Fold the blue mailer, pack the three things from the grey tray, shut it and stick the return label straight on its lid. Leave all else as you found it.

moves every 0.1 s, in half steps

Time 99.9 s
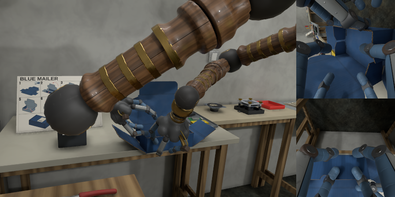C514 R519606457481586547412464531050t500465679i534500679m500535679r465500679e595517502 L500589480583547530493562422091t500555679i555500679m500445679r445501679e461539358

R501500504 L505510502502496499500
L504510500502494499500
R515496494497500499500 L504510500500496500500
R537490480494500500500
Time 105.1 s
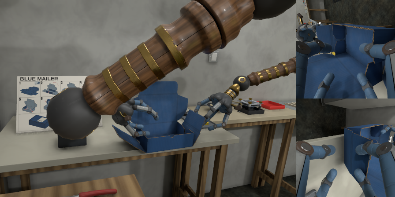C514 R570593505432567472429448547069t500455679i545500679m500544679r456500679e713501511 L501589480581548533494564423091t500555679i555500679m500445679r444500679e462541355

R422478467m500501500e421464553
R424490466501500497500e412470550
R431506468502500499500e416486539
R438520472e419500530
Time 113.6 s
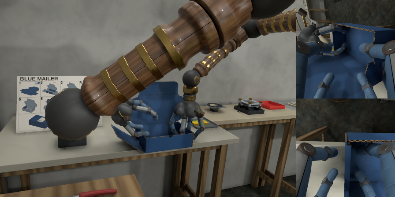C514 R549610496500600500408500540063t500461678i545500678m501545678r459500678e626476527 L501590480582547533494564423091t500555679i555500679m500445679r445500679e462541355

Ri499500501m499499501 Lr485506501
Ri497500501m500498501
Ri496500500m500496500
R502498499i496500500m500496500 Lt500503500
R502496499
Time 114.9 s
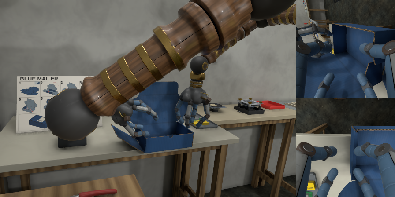C514 R554594500495600502409495541061t500460679i541500679m500540679r459500679e637463528 L501590480581547533494564423091t500556679i555500679m500445679r445500679e462541355

R503520501
R499520498
R503520501i503500502e487512499
Ri504501503m501501501 Lr486505502
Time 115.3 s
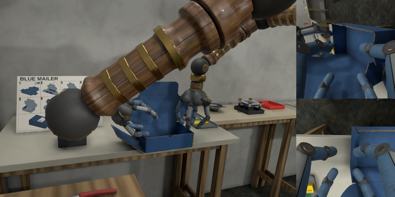C514 R554596499495600501409494541060t500460679i538499676m499540678r459500679e637464529 L501590480582547533494564423091t500556679i555500679m500445679r444500679e462541355

R503514503
R505506502i506502504m502502502
R505504502 Lt500502500
Ri506501504
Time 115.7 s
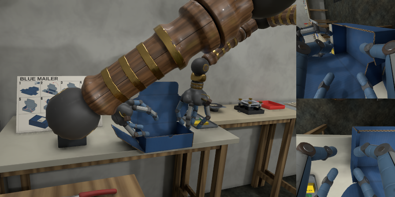C514 R555596500495600501409495541061t500460679i539500678m500540679r459500679e637464529 L501590480582547533494564423091t500556679i555500679m500445679r445500679e462540355

hold
Ri506501503
Ri507501503 L502506499t500501500i499500500m500501500r490504502
L492488496t500494500i493500500m500507500r504501501
Ri508501503m500501500 L477462489496500501500t500489500i490500500m500506500r505500500e478472493
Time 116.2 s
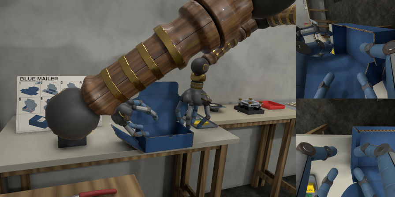C514 R555595500495600501409495541061t500460679i539500678m501541679r459500679e637464529 L500589480581547533494564423089t500555679i553500679m500447679r443501680e462540355

L452456475496498512500i495500500m500505500r508499499e467454480
L427474459494498524500t500495500i495500500m500505500r508499499e465444468
Ri508501503 L415488448491498529500i498500500m500502500r504500499e467440468
R502508499m499500499 L412494447490498531500t500490497i485500495m500515495r515500495e468438471
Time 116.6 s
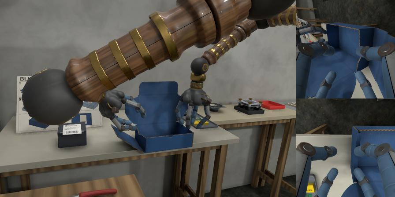C514 R554595500495600501409495541062t500460679i540500678m501542679r459500679e637464529 L485583472573561532486559420073t500545679i546500679m500453679r452500679e454529347

Rm499499499 L413498449491498533500t500499500i499500500m500502500r503500500e471438472
Ri508501504 L414498451489500534500t500502501e475438473
Ri509502504 L424502456490498536500e479442478
L439512463490498536500e482448481
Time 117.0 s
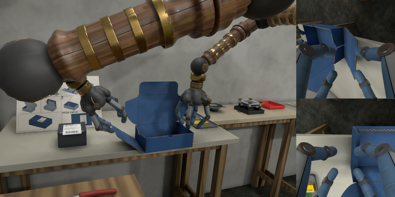C514 R554595500495600501409495541061t500460679i540500679m500541679r459500679e637464529 L465584461554579528474548416069t500544679i544500678m500456679r456500679e449515340

L457524469490498536500
L468534478490498536500
Ri510501504 L483554487493498526500
L496572495496498512500e505520513
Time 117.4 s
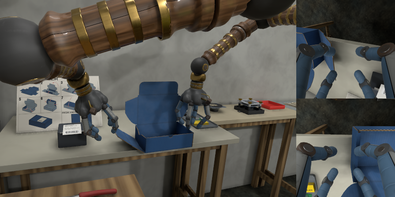C514 R555595500495600501409495541061t500460679i540500679m500541679r459500679e637464529 L456593456534591523465535413070t500545679i545500679m500455679r456500679e447510338

L507570502504500494500e514542510
L517550505511502479500
L521524505512502470500
Ri510502504 L522498509513502465500
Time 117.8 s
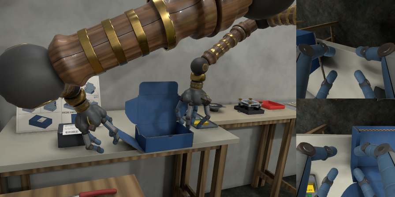C514 R554595500495600501409495541061t500460679i540500679m500541679r459500679e637464529 L459604456545585528470544415069t500545679i545500679m499456679r456500679e452520338

L526486512512502464500
Ri511502504 L525482516510502464500
L533472526503504473500e502516540
L546458538496506482500e487492552
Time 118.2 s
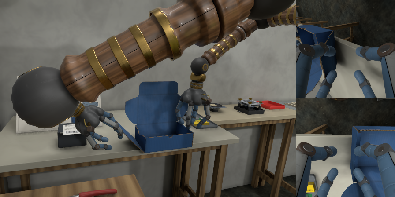C514 R554595500495600501409495541061t500460679i540500679m500541679r459500679e637464529 L465600460565569532481556419070t500545679i545500679m500455679r456500679e455528342

Ri511502504 L561454544492506490500e486484550
Ri512502504 L572460539492504496500e490488538
L576474534e494496525
L579486530499500503500e499504522
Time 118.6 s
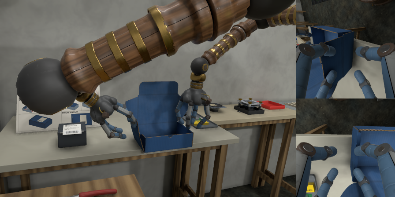C514 R555595500495600501409495541061t500460679i541500679m500541679r459500679e637464529 L480592469569567526481552417070t500545679i545500679m500455679r456500679e452525350

L574500528e506512521
L568516524e511520524
L554526519498500505500e505510524
L537524514494500517500i501499501e491486527
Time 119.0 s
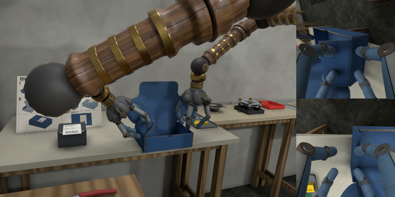C514 R554595500495600501409495541061t500460679i540500679m500541679r459500679e637464529 L494594474567569525479551416070t500545679i544501678m499456679r456500679e453527354

L525518510491498527500e481466530
Ri512502504 L519514506488498532500e476452539
L514512503486500537500i502499501
L514510503486500537500
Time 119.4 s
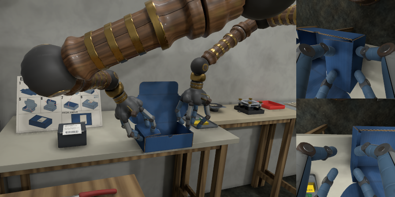C514 R555595500495600501409495541061t500460679i540500679m500541679r459500679e637464529 L497598476550585519469537412070t500545679i545500679m500455679r455500679e449518361

L512508504486500537500i501500500
L512508504486500537500i499500500
L511508502486500537500
Ri512502504 L510508503485500535500
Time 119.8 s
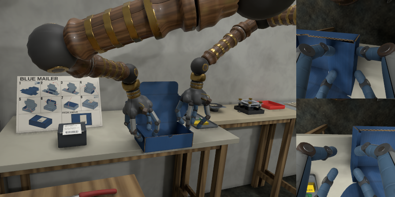C514 R555595500495600501409495541061t500460679i541500679m500541679r459500679e637464529 L498601476525596510462519410070t500545679i545500679m500455679r455500679e446507375

L510522503485500535500e509468588
L507538502486500537500e518478594
L504534500491500527500t500500499
L502514499495500510500
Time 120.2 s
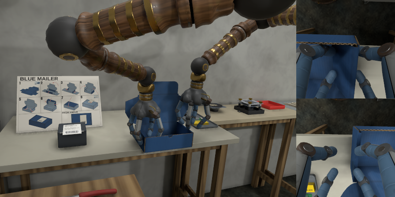C514 R555595500495600501409495541061t500460679i541500679m500541679r459500679e637464529 L499607476501600501459501409070t500545679i544500679m501455679r455500679e448502391

hold
Lt500499500
Lt500500501i498500500r501500500
L499502498t500496501i494501500r505500500
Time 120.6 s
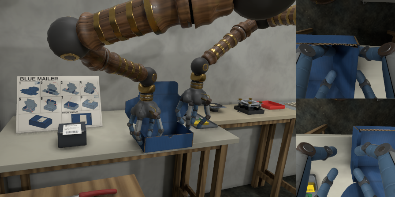C514 R555595500495600501409495541061t500460679i541500679m500541679r459500679e637464529 L499607476501600500459500409071t500545679i544499679m501454679r456500679e449502391

L497504499i499501500
L496506500t500494500r505500500
Ri511501504 L495504498t500500499i500500499r505500500
L495504498501502502500r505500500
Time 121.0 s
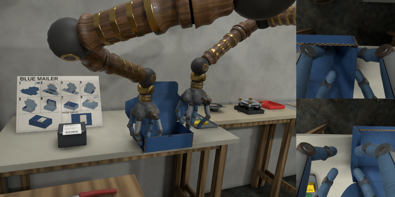C514 R555595500495600501409495541061t500460679i541500679m500541679r459500679e637464529 L498608476501600500459500409066t500540679i544500679m500454679r461500679e449503391

L495504498t500502500r506500500
L495504498r506500500
L495506498r506500500
Lr506500500
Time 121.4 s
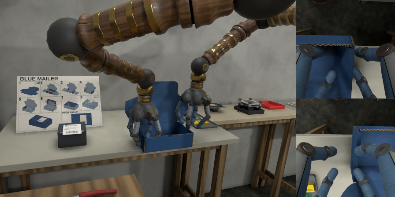C514 R555595500495600501409495541061t500460679i541500679m500541679r459500679e637464529 L497609476500600500459500409068t500542679i544499679m501454679r468500679e448503390

L499500498r506500500
L499496498r506500500
L499496498t500498499i497501499m499503499r504500498
L499496498t500493498i490501497m499510497r509500495
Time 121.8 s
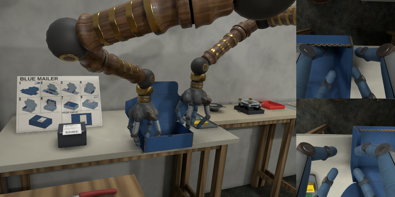C514 R555595500495600501409495541061t500460679i541500679m500541679r459500679e637464529 L496609476500600500459500409068t500542679i544499679m501454679r473501680e448503390

L499496498t500492497i489501496m499512496r510499494
L499496498t500494498i489501496m499511496r509499495
L501496497t500495498i491501497m499509497r510499495
Ri511501504 L502496499t500496499i492501498m499508498r510499496
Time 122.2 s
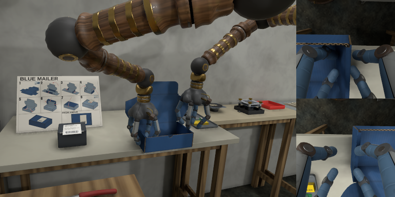C514 R555595500495600501409495541061t500460679i541500679m500541679r459500679e637464529 L496608475500600500459500409049t500533676i535499676m501465676r478502676e448502390

L502496499t500496499i492501498m499507498r511498495
Lt500496499i492501497m499507498r512498495
Lt500496499i491501497m499507497r512497494
Lt500497499i490501496m499508497r513497493
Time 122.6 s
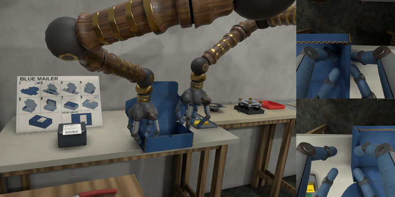C514 R555595500495600501409495541061t500460679i541500679m500541679r459500679e637464529 L496608475500600500459500409040t500528675i531499675m501469675r480504676e448502390

Lt500497499i490501496m499508497r514496493
Ri511502504 Li490502495m499509496r515496492
Lt500497499i490502495m498509496r516495491
Lt500497498i490503495r516495490
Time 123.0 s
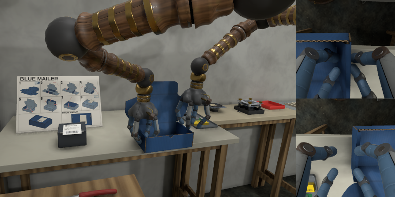C514 R555595500495600501409495541061t500460679i541500679m500541679r459500679e637464529 L496608476500600500459500409034t500526674i529497674m503472674r481505676e448502389

L502506499t500497498i489503495m497509496r517494490
L502516499t500496498i488503494m497510495r518494489
L502522499i487503494m497511495r519494488
L501530497t500495497i487505494m495510495r520493488
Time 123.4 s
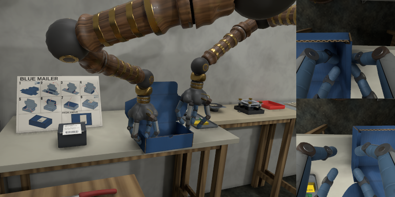C514 R555595500495600501409495541061t500460679i541501679m500541679r459500679e637464529 L496610476500600501459501409031t500525673i527494673m506474672r483507674e448503389

L502524495t500495497i486505494m495511495r519493489
Ri511500504 L502510495t500494497m494512494r519492489
L502500495i486507493m494512494r519492489
L502492495t500494497i485506492m494513494r520492488
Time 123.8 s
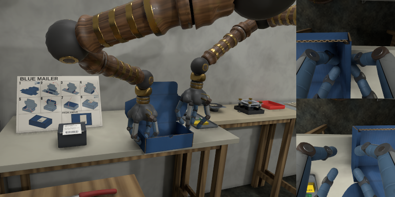C514 R554595500495600501409495541061t500460679i541500679m500541679r459500679e637464529 L495610476500600500459500409027t500523672i524495673m505476672r485507673e448504389

L502490495498500501500t500493497i484506492m495514494r521493488e499488509
Lt500494497i485504492m496512494r520493488
Ri511502504 L504494500r520493487
hold
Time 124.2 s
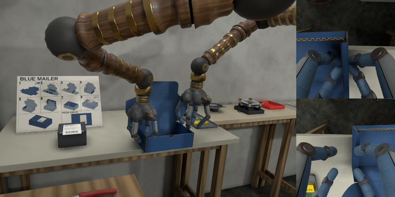C514 R555595500495600501409495541061t500460679i540499679m500541679r459500679e637464529 L495609475500600500459500409019t500520671i519496671m504481670r488507672e448502389

Li490502494m498507495r518494488
hold
Ri512503504 Lm498507496
Li491501495m498506496
Lr518495488
hold
L506502500
Ri512503504 L508506499m499507496r518495487
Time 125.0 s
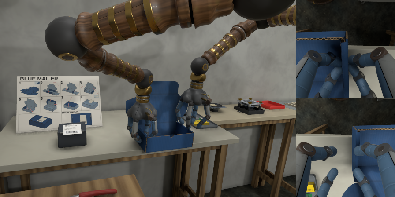C514 R555595500495600501409495540061t500460679i540499679m500541679r459500679e637464529 L495609475500600500459500409018t500520671i518495670m504482670r489508672e448502390

L508506499
Lm499506497
Li492501495r518495487
Ri512503503
hold
L507502502i493501496
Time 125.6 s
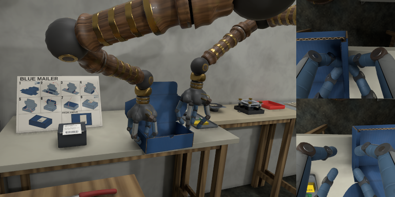C514 R555595500495600501409495540061t500460679i541500678m500541679r459500679e637464529 L495610475500600500459500409018t500520671i518495670m504483669r489508671e448503390

Ri512503504 L507508502r518496487
Ri511503504 L509512501
L509518501r518495488
L508512499m498504498
